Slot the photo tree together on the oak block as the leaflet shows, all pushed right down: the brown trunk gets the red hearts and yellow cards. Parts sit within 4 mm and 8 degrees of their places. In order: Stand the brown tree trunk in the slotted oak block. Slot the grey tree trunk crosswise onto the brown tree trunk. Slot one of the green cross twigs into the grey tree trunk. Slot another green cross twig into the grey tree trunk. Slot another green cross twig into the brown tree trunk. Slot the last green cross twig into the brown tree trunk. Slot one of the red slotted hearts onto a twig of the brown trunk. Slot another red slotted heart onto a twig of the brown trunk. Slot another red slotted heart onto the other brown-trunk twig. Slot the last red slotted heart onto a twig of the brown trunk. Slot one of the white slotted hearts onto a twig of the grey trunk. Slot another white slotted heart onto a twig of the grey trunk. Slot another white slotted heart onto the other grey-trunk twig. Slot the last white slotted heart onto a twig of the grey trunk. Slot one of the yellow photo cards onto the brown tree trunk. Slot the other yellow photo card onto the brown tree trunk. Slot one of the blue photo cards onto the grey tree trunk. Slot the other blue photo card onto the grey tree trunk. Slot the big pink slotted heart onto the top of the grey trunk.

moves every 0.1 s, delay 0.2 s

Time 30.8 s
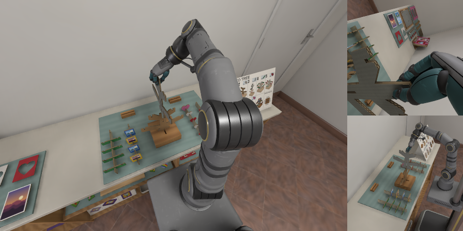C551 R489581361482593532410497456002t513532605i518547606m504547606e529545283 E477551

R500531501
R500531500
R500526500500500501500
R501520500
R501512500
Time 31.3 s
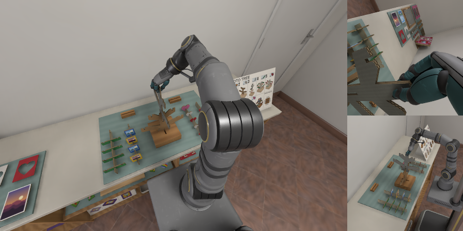C551 R489592361482593532410497456002t513532605i518547606m503546605e529545283 E477551

hold
hold
hold
R500500501500499500500
R500502501498497499500
R500504502496495498500
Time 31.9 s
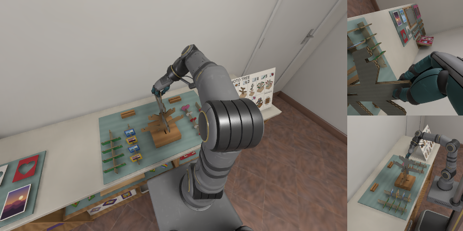C551 R489597361481593532410497456002t513532605i518547606m503546605e529545283 E477551

R500506502495495498500
R500507502
R501508501
R501507500
R501507500
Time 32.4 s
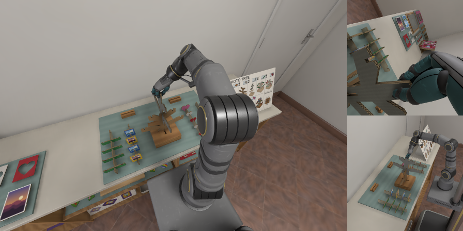C551 R489599361481595527413496452002t513532605i518547606m503546605e529546287 E477551

R500499501
hold
hold
Rt500510497m500497499
hold
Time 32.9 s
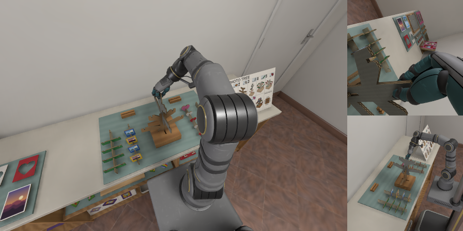C551 R489599361481595527412496452002t513532605i518547606m503546605e529546287 E477551

hold
R500497500
R500494500
R500494500
hold
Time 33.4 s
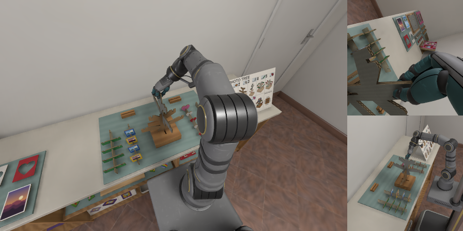C551 R489599361481595527412496452002t512533605i518547606m503547605e529546287 E477551

hold
R501499501
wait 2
R501502499
R502504498501502500500
R502505497
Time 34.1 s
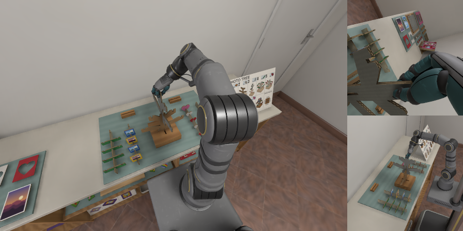C551 R489597361481595527412496452002t512533605i518547606m503547605e529546287 E477551

R502506498
R501506499
R501507500
R500507500
R500507501
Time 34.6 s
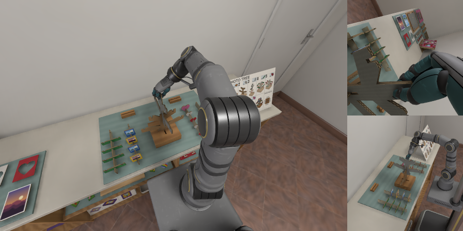C551 R490600360482594528412497453002t512533605i518547606m503547605e529545285 E477551

R500507501
R500507501
R500507500
R500507500
R500507501
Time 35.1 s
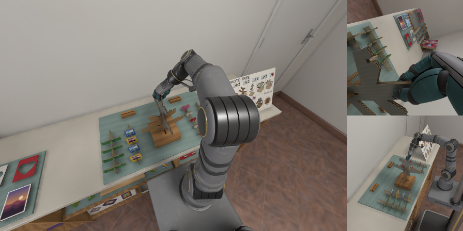C551 R490603360482594528412497453002t512533605i518547606m503547605e529545286 E477551

R501507501
R501505501
hold
hold
hold
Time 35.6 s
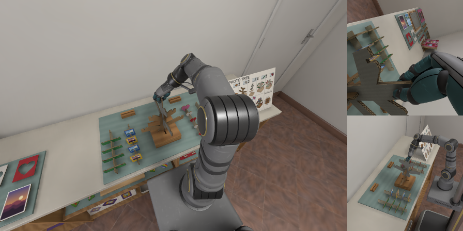C551 R490606360482594528412497453002t512533605i518547606m503547605e529546286 E477551

R500507501500501500500
R499515501
R499524501
R499528501
R499526502
R499522502500501499500
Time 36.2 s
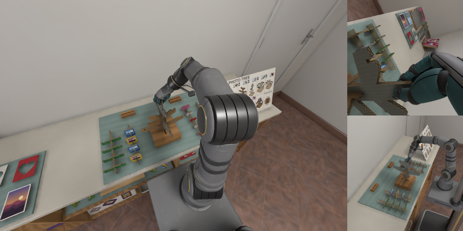C551 R489611360482594528411497454002t512533605i518547606m503547605e529546288 E477551

R500514501
hold
R501502500500500500500
hold
hold
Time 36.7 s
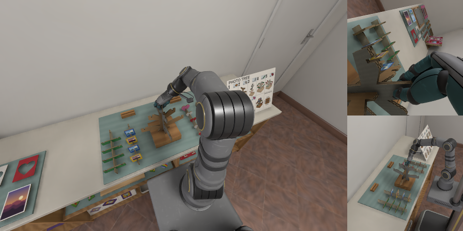C551 R489619360483594528411497455002t512533605i518547606m503547605e529546289 E477551

hold
R500500501
R500502502
R500504502
R500506501
R500507500
R500507500
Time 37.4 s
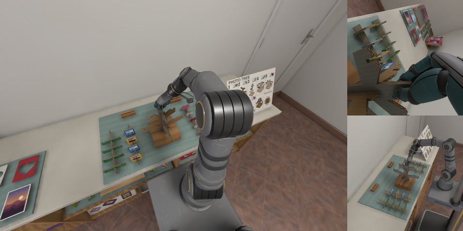C551 R489620361483594528411497455002t512533605i518547606m503547605e529546290 E477551

R500497501
hold
hold
hold
hold
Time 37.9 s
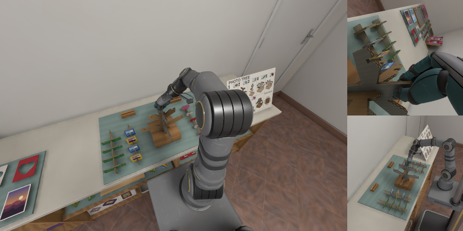C551 R489620361483594528411497455002t512533605i518547606m503547605e529546290 E477551

hold
R500498500
R500495500
hold
hold
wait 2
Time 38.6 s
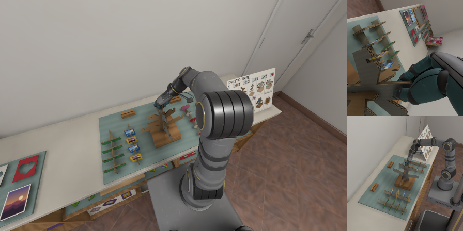C551 R489618361483594528411497455002t512533605i518547606m503547605e529546290 E477551

R501500501
R501502501
R501504501
R501505500
R500506500
R500507500
R500499501
hold
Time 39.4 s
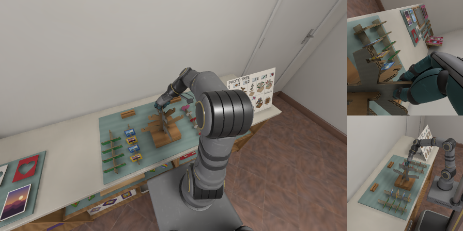C551 R489620361483594528411497455002t512533605i518547606m503547605e529546290 E477551

hold
R500500501
hold
hold
R500497500
R500495500
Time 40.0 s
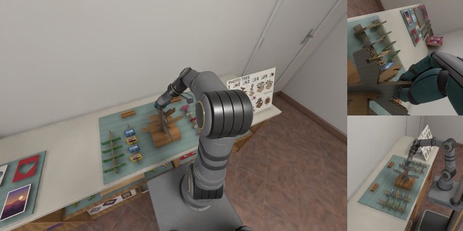C551 R489620361483594528411497455002t512533605i518547606m503547605e529546290 E477551

R500495500
hold
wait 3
R501502501500501500500
R501504501
R501506501
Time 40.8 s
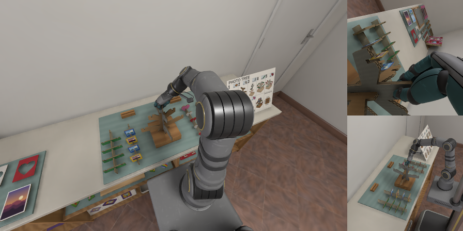C551 R489618361483594528411497455002t512533605i518547606m503547605e529546290 E477551

R500506501
R500507501
R500500501
hold
R500499501
